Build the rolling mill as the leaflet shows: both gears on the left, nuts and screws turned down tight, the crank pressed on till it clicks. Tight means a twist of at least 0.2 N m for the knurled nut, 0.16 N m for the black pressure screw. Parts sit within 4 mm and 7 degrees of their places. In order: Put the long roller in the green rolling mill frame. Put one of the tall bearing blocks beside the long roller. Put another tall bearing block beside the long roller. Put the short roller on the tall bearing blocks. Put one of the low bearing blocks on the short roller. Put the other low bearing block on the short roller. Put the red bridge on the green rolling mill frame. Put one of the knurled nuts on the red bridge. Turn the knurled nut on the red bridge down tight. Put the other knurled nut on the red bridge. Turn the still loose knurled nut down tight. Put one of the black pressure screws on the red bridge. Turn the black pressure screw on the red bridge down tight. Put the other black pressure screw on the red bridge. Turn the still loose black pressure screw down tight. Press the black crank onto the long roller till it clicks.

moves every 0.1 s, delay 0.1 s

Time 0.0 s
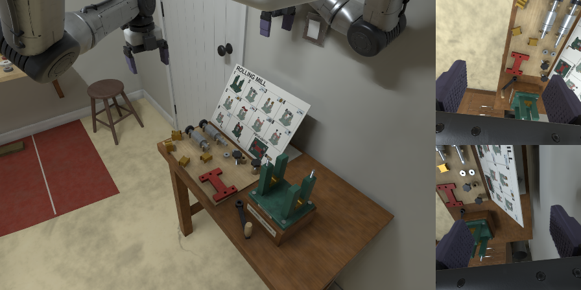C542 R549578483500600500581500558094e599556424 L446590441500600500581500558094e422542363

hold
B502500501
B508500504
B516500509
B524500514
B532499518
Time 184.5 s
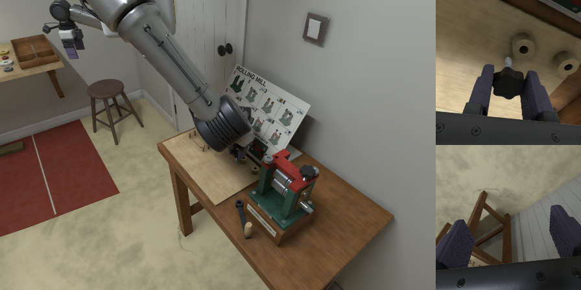C542 R338622543500600500489500599094e414601558 L518675435500600500576500435036e502587366

L505452490500481500500
L507452487500481500500
L507461486500484500500
L505474489500486500500
L504482492500486500500
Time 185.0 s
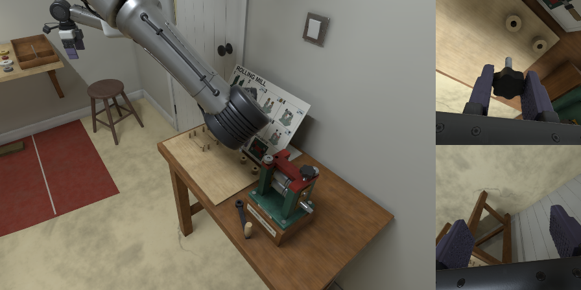C542 R338622543500600500489500599094e414601558 L521655429501600500592499460036e508574355

L504484492500480501500e505486491
L505481489500472501500e501488487
L507478484500462500500e496490482
L509475481500456499500e493490478
L511473479500453499500e492488477
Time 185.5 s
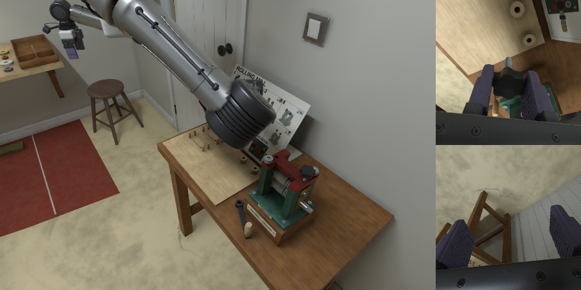C542 R338622543500600500489500599094e414601558 L524644422500600501599499514036e508568347

L512473477500453500500e491487477
L513473475500453500500e489487477
L514474473500453500500e487488477
L514475472500452500500e486489478
L513477472500452500500e488487479
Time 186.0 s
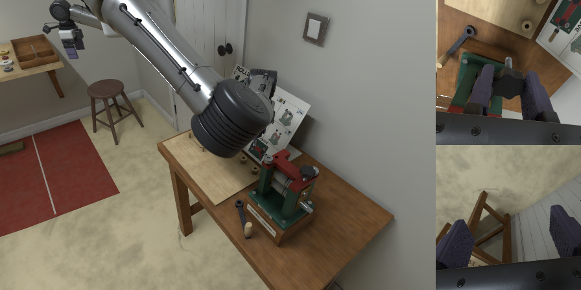C542 R338622543500600500489500599094e414601558 L530630409500600501555499584036e502562335

L513478474500452500500e489487481
L512480475500453499500e489490484
L511482478500453500500e490490486
L510485479499453500500e494487488
L509488483500458500500e497486491
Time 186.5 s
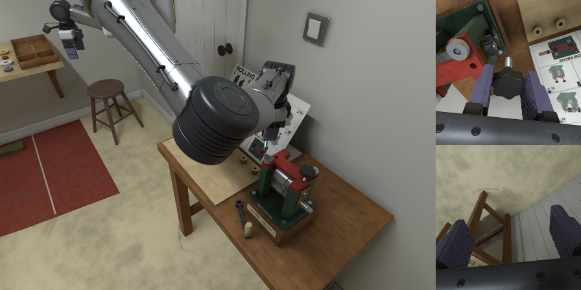C542 R338622543500600500489500599094e414601558 L536620396500600501474499596036e497555327

L507492487500466500500e495495493
L504494491500475500500e495499495
L503496493500483500500e496498496
L507495488500489499500
L510495482500491500500
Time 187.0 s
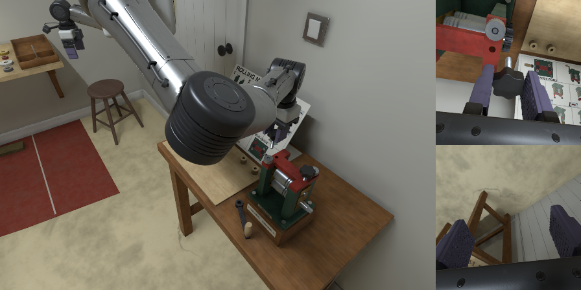C542 R338622544500600500489500599094e414601558 L539617391500600501436500577036e495552324

L508500484500493500500
L504505491500494500500
hold
L500502499
hold
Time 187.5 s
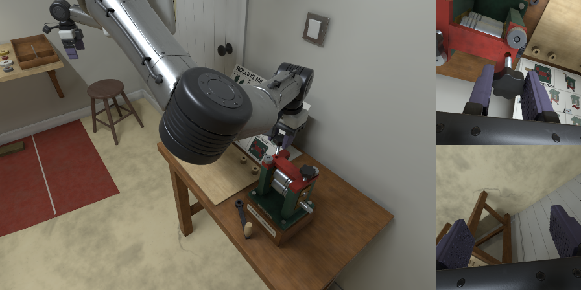C542 R338622543500600500489500599094e414601558 L541618386500600501430499571036e494551323

hold
L500505501499500500500
L500510501
L500514501
L500515500
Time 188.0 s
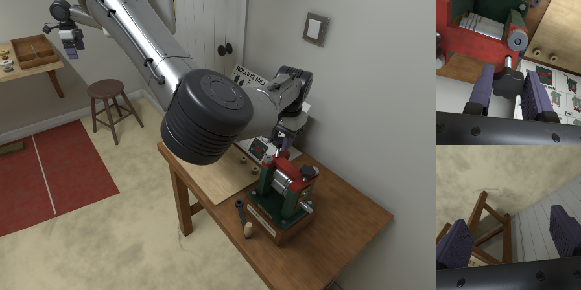C542 R338622543500600500489500599094e414601558 L541622386500600500430500572036e494552324

L500514500
L500511501
hold
L500502500
hold
hold
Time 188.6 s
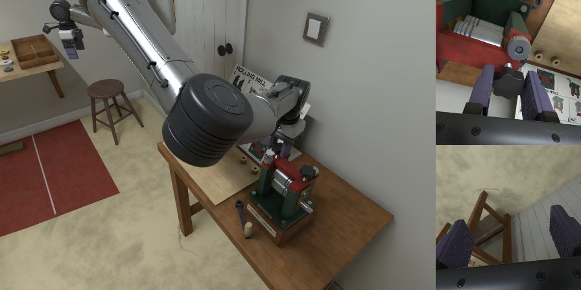C542 R338622543500600500489500599094e414601558 L541626386500600500430500572036e494554325

L500501500500522500500
L500501500500546500500e496508501
L500501500500557500500
L500501500500558500500
L500501500500558500500e495509501
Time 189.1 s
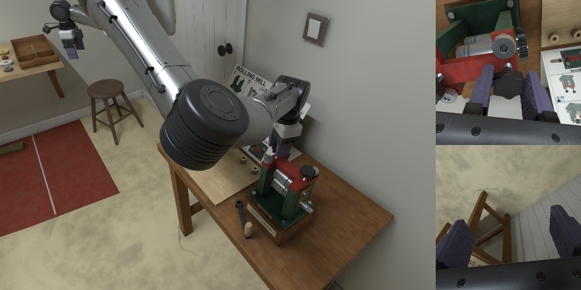C542 R338622543500600500489500599094e414601558 L541626386500600500493500600036e493557325

L500501500500559499500
L500501500500559499500
L500501500500559500500e495510502
L500501500500558500500
L500501500499558499500
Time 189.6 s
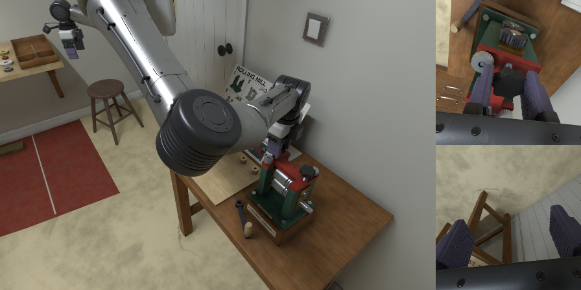C542 R338622543500600500489500599094e414601558 L541626386500600500583500556036e490561326

L500501499499558500500e494510503
L500501499500559500500
L500501499500559500500
L500501499500558500500e494511503
L500501499499558500500
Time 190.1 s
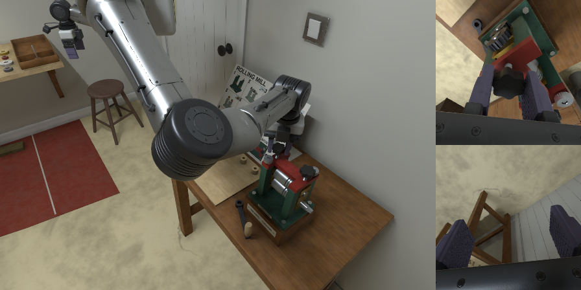C542 R338622543500600500489500599094e414601558 L542626386500600500590500457036e487566327

L499501499499558500500e498504501
L499501499500558500500
L499501500499558500500e501499499
L499501500499558500500
L499501500499557500500e500500500
